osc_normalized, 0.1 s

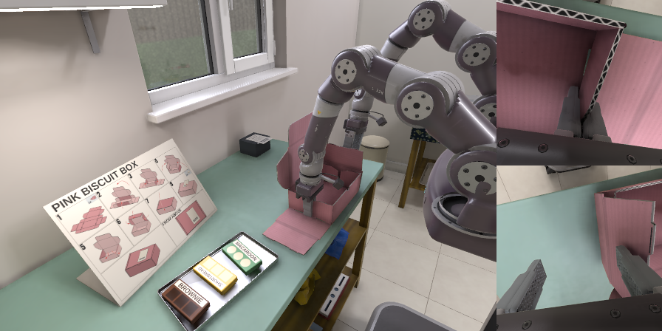R 436 -194 125, 5 21 -98, 0 98 21, 94. L 449 111 18, 0 0 -100, 0 100 0, 6. Base. Camera 109 774 600, 59 -65 -47, -77 -64 -8

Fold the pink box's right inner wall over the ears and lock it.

[0.000, 0.101, -0.021, -0.069, 0.006, 0.005, -0.99, 0.000, 0.000, 0.000, 0.000, 0.000, 0.000, 1.00, 0.000, 0.000, 0.000]
